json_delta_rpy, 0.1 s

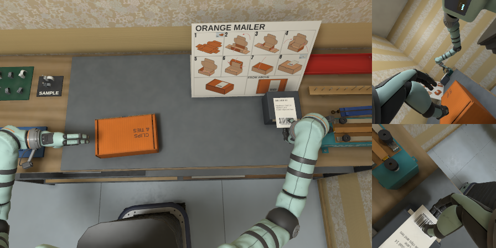R 453 -585 889, 74 -5 -67, -67 5 -74, 26, tips 13 20 104, 18 59 105, 4 58 105. L 441 131 952, 7 -64 -76, 4 77 -64, 48, tips 12 -9 104, 18 -69 105, 3 -70 105. Base. Camera 222 -198 1808, 28 -2 -96, -9 -100 0

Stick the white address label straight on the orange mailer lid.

{"right": {"grip": 0.22, "thumb": {"thumb_x": 0.1, "thumb_y": 1.6, "thumb_z": 0.0}, "index": {"index_x": 0.0, "index_y": -1.6, "index_z": 0.0}, "middle": {"middle_x": 0.0, "middle_y": -1.6, "middle_z": 0.0}}}
